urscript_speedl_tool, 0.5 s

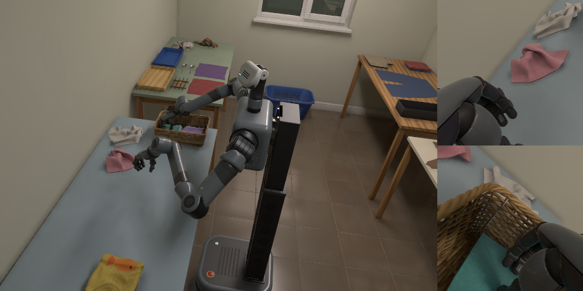R -226 1253 1946, 4 100 1, -100 4 7, 25, tips 17 26 124, 25 68 125, 6 68 125, -14 68 121. L -262 1135 1393, 1 100 0, 87 -1 -49, 35, tips 17 -21 123, 26 -73 124, 6 -73 124, -15 -73 121. Base. Camera 2098, 5 57 82, 100 -9 0

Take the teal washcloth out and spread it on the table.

speedl(in_tool([-0.001, 0.000, 0.027, 0.00, 0.00, 0.00]), a=5) # right
rq_move(185) # right
set_thumb([0.000, 0.000, 0.000]) # right
set_index([0.000, 0.000, 0.000]) # right
set_middle([0.000, 0.000, 0.000]) # right
set_ring([0.000, 0.000, 0.000]) # right
speedl(in_tool([0.000, 0.000, 0.000, 0.00, 0.00, 0.00]), a=5) # left
rq_move(161) # left
set_thumb([0.000, 0.000, 0.000]) # left
set_index([0.000, 0.000, 0.000]) # left
set_middle([0.000, 0.000, 0.000]) # left
set_ring([0.000, 0.000, 0.000]) # left
set_base([0.000, 0.000, 0.000])
